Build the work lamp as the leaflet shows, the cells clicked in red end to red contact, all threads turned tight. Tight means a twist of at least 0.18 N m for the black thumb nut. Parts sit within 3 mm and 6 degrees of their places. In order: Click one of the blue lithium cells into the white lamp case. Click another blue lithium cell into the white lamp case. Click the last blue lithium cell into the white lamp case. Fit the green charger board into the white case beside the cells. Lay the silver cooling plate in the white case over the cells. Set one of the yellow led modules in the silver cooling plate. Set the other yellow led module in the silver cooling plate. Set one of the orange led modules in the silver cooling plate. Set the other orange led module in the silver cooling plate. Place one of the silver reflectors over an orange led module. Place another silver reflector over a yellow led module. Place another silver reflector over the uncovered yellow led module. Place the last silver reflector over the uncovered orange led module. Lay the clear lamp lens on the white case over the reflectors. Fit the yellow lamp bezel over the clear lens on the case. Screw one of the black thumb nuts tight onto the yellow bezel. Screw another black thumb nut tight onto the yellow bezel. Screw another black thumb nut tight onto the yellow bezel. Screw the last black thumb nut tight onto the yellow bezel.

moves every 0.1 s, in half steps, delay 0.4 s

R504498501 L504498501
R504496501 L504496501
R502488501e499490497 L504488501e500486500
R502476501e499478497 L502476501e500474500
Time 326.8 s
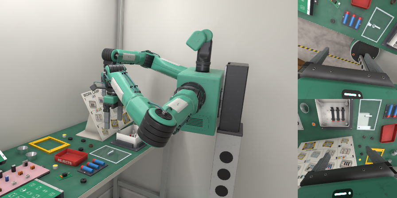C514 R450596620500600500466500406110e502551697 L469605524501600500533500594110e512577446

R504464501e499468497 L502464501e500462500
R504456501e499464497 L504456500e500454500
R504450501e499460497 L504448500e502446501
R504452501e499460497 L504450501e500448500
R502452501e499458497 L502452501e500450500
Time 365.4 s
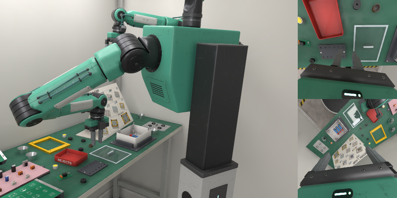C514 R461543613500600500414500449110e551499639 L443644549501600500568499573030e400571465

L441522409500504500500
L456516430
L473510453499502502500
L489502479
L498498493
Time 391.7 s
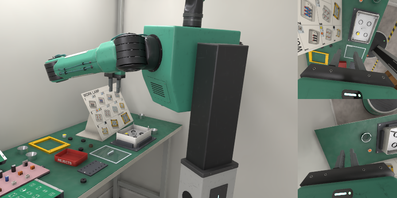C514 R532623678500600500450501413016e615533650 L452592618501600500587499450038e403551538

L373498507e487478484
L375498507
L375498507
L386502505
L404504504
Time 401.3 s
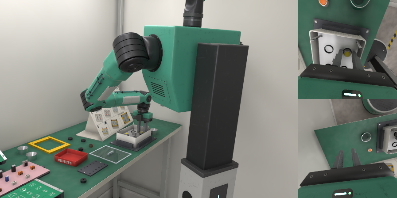C514 R531625677500600500447500415038e613534650 L501651625501600500587499450029e440586553

R446544473502566501500 L427452423
R446544473500564500500 L416478412
R445544475500564500500 L414498407
R447544477502566501500 L414508407
R447544477501566503500 L413508409
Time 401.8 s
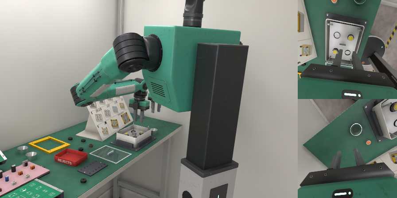C514 R517637671500600500413500450038e599542651 L491632615501600501587500450029e425579547

R447544475499564502500e439534487 L413508409
R451540477500554500500 L415506409
R457536479502536501500 L415506409
R466528483502522501500 L417506410e452460391
R484514492 L422506414
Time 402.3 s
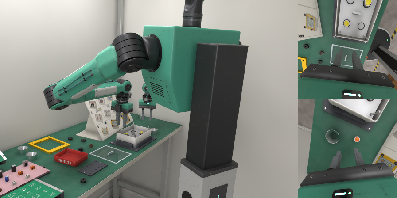C514 R503649666500600500400500507038e585552648 L468633591501600500586499450029e406577520

L429506423
L448504441
R503496499 L468502462
L487498484
L497498497
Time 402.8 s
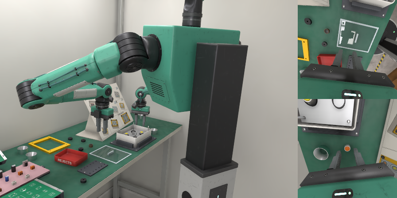C514 R496655662500600500403500526038e577556646 L446635569501600500586499450029e395567491

hold
hold
R503498499
hold
R504498500
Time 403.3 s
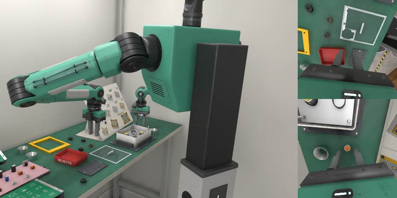C514 R496655662500600500403500526038e577556646 L441635564501600500587499450029e393564485

L504500500
R504498501
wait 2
R501514496
R500532496
R500540496
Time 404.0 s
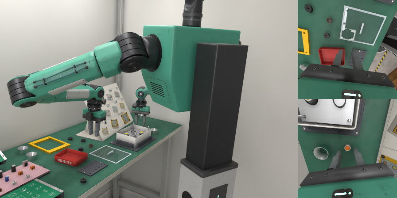C514 R496655663500600501403500526038e577556646 L442635564501600500587499450029e394564485

R501534498
R503520499
hold
hold
R503498499499500502462
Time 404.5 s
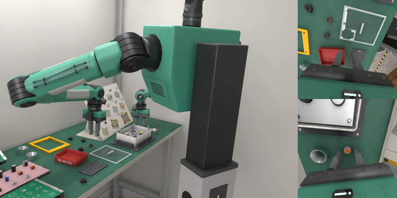C514 R496662662500600500403500526038e575560644 L442635564501600500587499450029e394564485

hold
hold
hold
hold
hold
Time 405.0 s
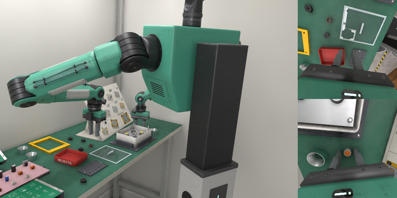C514 R496663662500600500403500526035e575561644 L442635564501600500587499450029e394564485

hold
R501474498
R501448496
R499416491
R494400476
R484404447
R477428416
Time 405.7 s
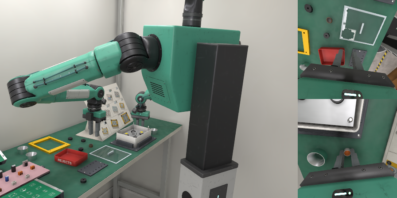C514 R496660662499600500403499526020e576558645 L442635564501600500587499450029e394564485

R471460397
R470484394
R477498414
R483500440498500499500
R493500469
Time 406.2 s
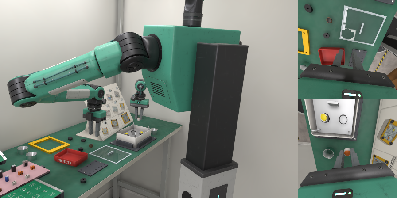C514 R491639649499600501403499526020e577548648 L442635564501600500587499450029e394564485

hold
hold
hold
R503516499
R503534497
